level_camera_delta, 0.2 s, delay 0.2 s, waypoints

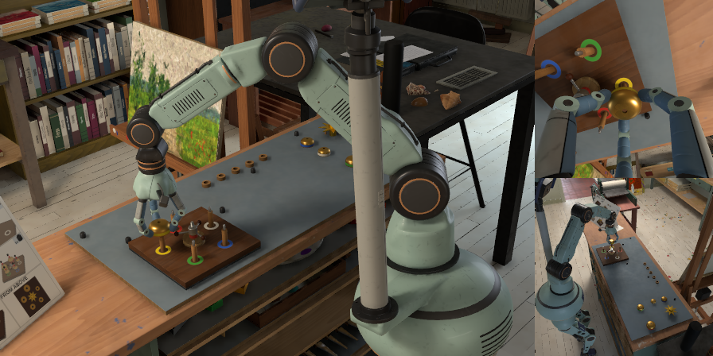R -276 874 1345, 0 100 1, -99 0 15, 45, tips 0 -29 146, 26 16 146, -27 16 147. Base. Camera 1877, -2 49 87, 100 3 0

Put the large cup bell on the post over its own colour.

R502528498500500500485t500509498i489494496m511493496 B499500500
